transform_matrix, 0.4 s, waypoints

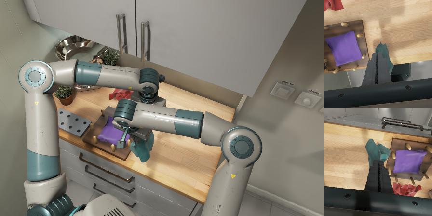R 440 118 244, 22 0 -98, 0 100 0, 2. L 543 119 243, 7 1 -100, 0 -100 -1, 2. Base. Camera 17 -123 1092, 57 20 -79, 41 -91 6
right matrix: -0.975 0.004 0.222 0.440 0.005 1.000 0.004 0.118 -0.222 0.005 -0.975 0.244; gripper: 0.002
left matrix: 0.998 0.001 0.070 0.543 0.000 -1.000 0.012 0.119 0.070 -0.012 -0.997 0.243; gripper: 0.002
base: 0.000 0.000 0.000

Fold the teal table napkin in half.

right matrix: -0.975 0.004 0.222 0.440 0.004 1.000 -0.003 0.124 -0.222 -0.002 -0.975 0.244; gripper: 0.003
left matrix: 0.998 0.001 0.070 0.544 0.001 -1.000 0.005 0.124 0.070 -0.005 -0.998 0.243; gripper: 0.005
base: 0.000 0.104 -0.001
